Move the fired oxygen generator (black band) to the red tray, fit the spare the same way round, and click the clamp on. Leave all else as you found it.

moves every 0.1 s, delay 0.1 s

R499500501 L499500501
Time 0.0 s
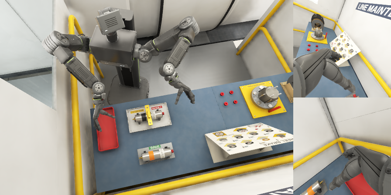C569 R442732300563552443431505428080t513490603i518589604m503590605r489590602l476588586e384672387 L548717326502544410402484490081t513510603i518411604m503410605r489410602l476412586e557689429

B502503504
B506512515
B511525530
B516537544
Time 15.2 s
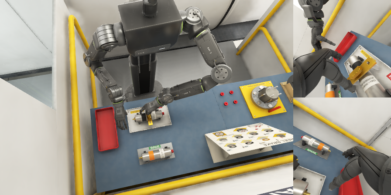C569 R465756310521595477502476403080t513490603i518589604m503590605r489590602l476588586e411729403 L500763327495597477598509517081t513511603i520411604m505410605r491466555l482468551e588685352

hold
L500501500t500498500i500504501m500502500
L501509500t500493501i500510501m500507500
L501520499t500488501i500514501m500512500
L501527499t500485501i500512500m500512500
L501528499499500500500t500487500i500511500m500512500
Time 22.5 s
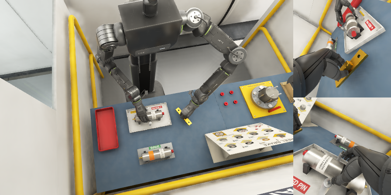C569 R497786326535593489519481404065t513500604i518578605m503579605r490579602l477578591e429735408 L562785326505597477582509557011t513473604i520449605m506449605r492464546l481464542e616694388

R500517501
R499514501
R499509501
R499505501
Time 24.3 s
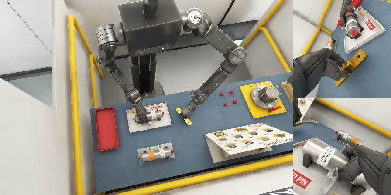C569 R498792326534593489520482404045t513511604i517570605m503569605r489568602l477577591e430736408 L562786326505597477582509557011t513473604i520449605m506449605r492464546l481464542e616694388

R499466502t502527494i500483498l500498501e490496501
R495456501500503499500i500484498m500493499l501500500e490496504
R487449498501508499500e494495508
R477456495502513499500
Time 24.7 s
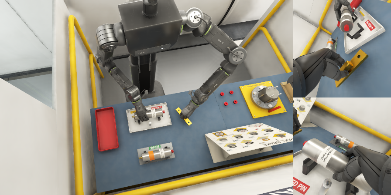C569 R496778326535593488516482403045t514510604i517569605m503567605r489567602l477577591e427734410 L562786326505597477582509557011t513473604i520449605m506449605r492464546l481464542e616694388

R469470493503518498500
R464486492503520498500t500528493r501497500l499500500e505497515
R462495492503522498500e501497511
R461499491503523498500e502498509
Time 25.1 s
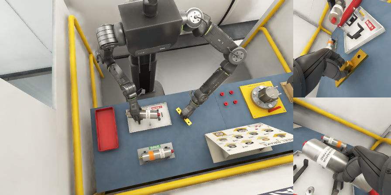C569 R486770323534593485497485401045t514511604i517569605m503567605r490567602l477577591e428733414 L562786326505597477582509557011t513473604i520449605m506449605r492464546l481464542e616694388

R461501491503523498500e500498505
R461501491504523498500e499499502
R461501491503523498500e495499498
R461501491503523498500e496500496 Lt500486495i499508497
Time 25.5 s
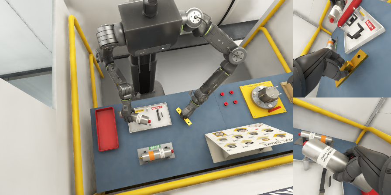C569 R472770319531593480469490405045t514511604i517569605m503567605r490567602l477577591e427732416 L562785326505597477582509557011t513473604i520449605m506449605r492464546l481464542e616694388

R461501491503522498500e501501497
R461500491503522498500e502502495
R461500491504523498500e498502492
R461500491504523498500e500503490
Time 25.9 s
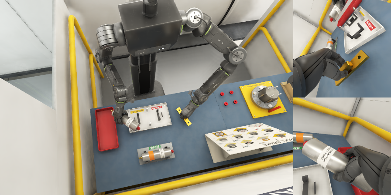C569 R457771315527593476441496419045t514511604i517569605m503567605r490567602l477577591e426733414 L562785326505597477582509557011t512473604i520450605m506449605r492464546l481464542e616694388

R462501491503523498500e505504490
R462501491503522498500 Lt503486496
R462501491503522498500
R462502491504522498500t499528494r500497500l500501500
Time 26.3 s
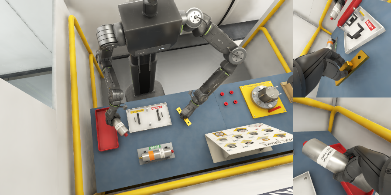C569 R445772312523594473423501436045t514511604i517570605m503568605r490567602l477577591e427734411 L562785326505597477582509557011t512473604i520450605m506449605r492464546l481464542e616694388

R462504491504523499500
R466510492503521499500
R472521494502517499500l500501499e508505486
R481528497501511499500e504503491
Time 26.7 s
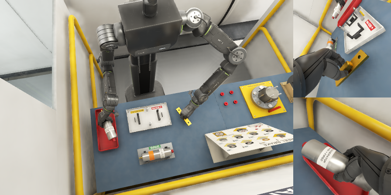C569 R432774308518594472409505458045t512511604i517570605m503568606r490567602l477579590e432737406 L562786326505597477582509557011t512473604i520450605m506449605r492464546l481464542e616694388

R490527499l500497501e499501494
R497519501t502528494l500495502e495500497
R500509501e495499498
hold
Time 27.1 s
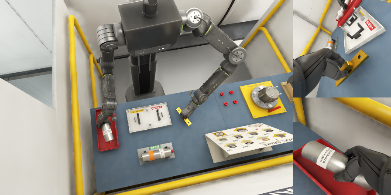C569 R428784307516595472407506465045t512511605i517570605m503568606r490567603l477576591e432737404 L562786326505597477582509557011t512473604i520450605m506449605r492464546l481464542e616694388

R500500501500500500500t502528493l500499500
hold
hold
R499509500498499499500e493498500
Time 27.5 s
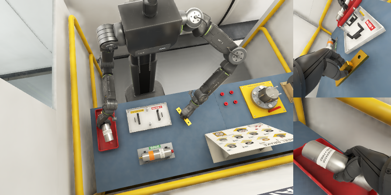C569 R428784307516595472407506465045t513511605i517570605m503568606r490566603l477576591e432737403 L562786326505597477582509557011t512473604i520450605m506449605r492464546l481464542e616694388

R499518500496499499500e487497500
R498523500496499499500e489497500
R498521501497500499500e496499499
R499517501e501500499
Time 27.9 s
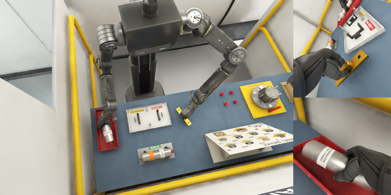C569 R428790307518593469407506464045t513511605i517570605m503568606r490566603l477576591e429736403 L562785326505597477582509557011t512473604i520450605m506449605r492464546l481464542e616694388

R500514502e502501498
hold
R500503501
hold
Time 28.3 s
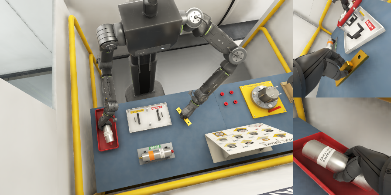C569 R428794307518593468407506464044t513512604i517570605m503568606r490566602l477576591e429736403 L562785326505597477582509557011t512473604i520450605m506449605r492464546l481464542e616694388

hold
R500503501t500521496i500487499m500495499l499499500
R500502501t500507500i500495500m500498500r500499500l499500500
Rt500499500i500501500m500501500r500501500l500501500 Lt503486495m499505498
R499500500t500499500m500502500r500502500
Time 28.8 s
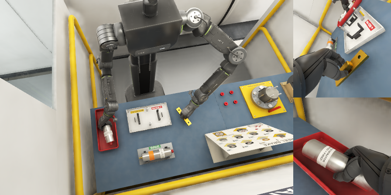C569 R428795307518593468407506464045t513511605i518570605m503567606r490566602l476576591e429737403 L562786326505597477582509557011t512473604i520450605m506449605r492464546l481464542e616694388

R499499500t500499500i500502500m500503500r500503500l501501500
R500497500t500498500i500503500m500503500r500504500l500503499
R500491501t500494500i500506500m500505500r500507500l500505498
R500483501t500489499i500509500m500509500r500510500l500507497
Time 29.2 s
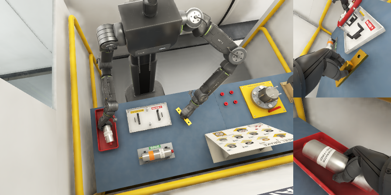C569 R428794307518593468407506464051t513508605i518573605m503571606r490570602l477579590e429737403 L562786326505597477582509557011t513473604i520449605m505449605r492464546l481464542e616694388

R500471501t499492500i500506500m500507500l500503499
R503461499499498500500t499497500i500501500l500499500
R514459493498493501500i500498500l500497502e491497498
R527464485497486502500l500497501
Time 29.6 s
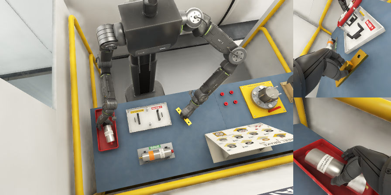C569 R430781306519593468408505461066t512500605i518579605m503579606r490579602l477581589e427736404 L562785326505597477582509557011t513473604i520449605m505449605r492464546l481464542e616694388

R538477479496481503500l500498501
R543488476495479504500
R545495475494478504500l500499501
R546497475494477504500l499500500
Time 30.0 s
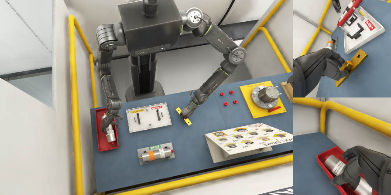C569 R442775299522592468418499443066t512500605i518578605m503579606r490579602l477580590e426736399 L562786326505597477582509557011t513473604i520449605m505449605r492464546l481464542e616694388

R546498475494477504500e499502474
R546498474495477503500
R545498474495477503500l500502499
R546498474495477503500
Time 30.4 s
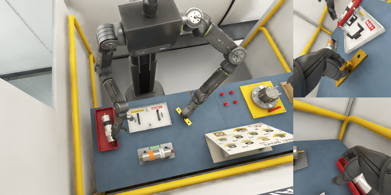C569 R459774290526591468437491423066t512500605i518578605m503579606r490579602l477577591e427737391 L562785326505597477582509557011t513473604i520449605m505449605r492464546l481464542e616694388

R546498475494477504500
R546498475494477504500
R545498475494477504500
R545498474495477503500
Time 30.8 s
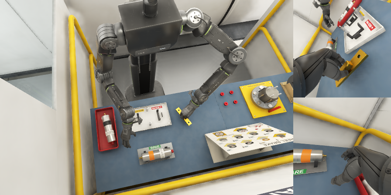C569 R476773281530591470462483409066t512500605i518578605m503579606r490579602l478577591e429737380 L562785326505597477582509557011t513473604i520449605m505449605r492464546l481464542e616694388

R545498474495478503500
R546497474495478503500e509490459
R546497474494477503500e510487458
R546498474494477504500e512485457
